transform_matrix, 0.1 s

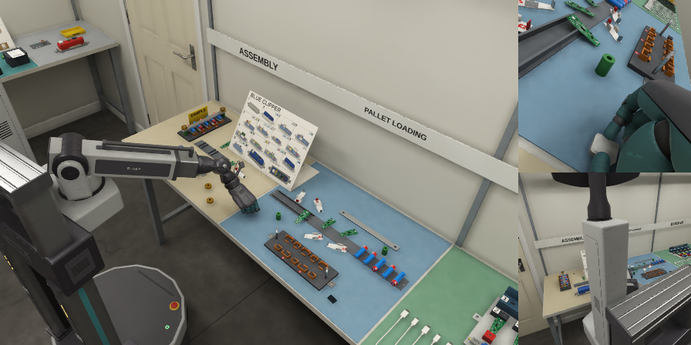R 484 -425 821, 17 -3 -98, -18 -98 0, 2, tips 17 31 104, 18 62 104, 6 35 82, -8 30 75, -18 32 67. Base. Camera -488 -1187 2065, 61 45 -65, 59 -81 -1
matrix: 0.969 -0.177 0.172 0.484 -0.174 -0.984 -0.035 -0.425 0.176 0.004 -0.984 0.821; gripper: 0.002; thumb: 0.017 0.031 0.104; index: 0.018 0.062 0.104; middle: 0.006 0.035 0.082; ring: -0.008 0.030 0.075; little: -0.018 0.032 0.067
base: 0.000 0.000 0.000

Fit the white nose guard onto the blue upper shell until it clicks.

matrix: 0.969 -0.177 0.172 0.483 -0.174 -0.984 -0.035 -0.426 0.176 0.004 -0.984 0.823; gripper: 0.000; thumb: 0.017 0.032 0.103; index: 0.018 0.060 0.104; middle: 0.006 0.035 0.083; ring: -0.009 0.031 0.072; little: -0.017 0.032 0.067
